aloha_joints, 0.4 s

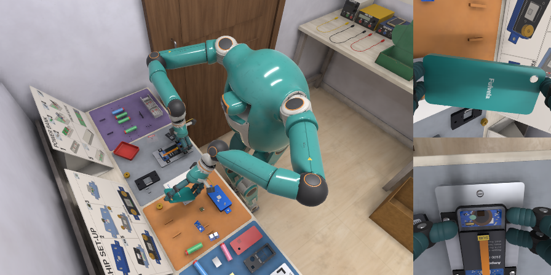R joints 87 46 -75 115 82 -84 -7, 384 -65 29, 0 2 -100, -7 100 2, 45, tips 0 -32 130, 12 30 131, -12 30 131. L joints 86 77 -73 127 -125 69 83, 516 217 129, 61 -4 -79, 79 8 61, 120, tips 0 70 145, 12 -66 147, -12 -68 147. Torso joints 466. Base. Camera 661 646 1008, -32 -55 -78, -86 51 0
[1.501, 1.344, -1.268, 2.221, -2.190, 1.203, 1.456, 0.95, 0.000, 0.070, 0.145, 0.012, -0.066, 0.147, -0.012, -0.068, 0.147, 1.516, 0.803, -1.306, 2.004, 1.434, -1.472, -0.123, 0.36, 0.000, -0.032, 0.130, 0.012, 0.030, 0.131, -0.012, 0.030, 0.131, 0.466, 0.000, 0.000, 0.000]

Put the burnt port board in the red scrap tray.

[1.501, 1.345, -1.268, 2.221, -2.190, 1.202, 1.456, 0.83, 0.000, 0.057, 0.148, 0.012, -0.056, 0.150, -0.012, -0.061, 0.148, 1.503, 0.790, -1.321, 1.989, 1.418, -1.467, -0.136, 0.36, 0.000, -0.032, 0.130, 0.012, 0.030, 0.130, -0.012, 0.030, 0.130, 0.466, 0.000, 0.000, 0.000]
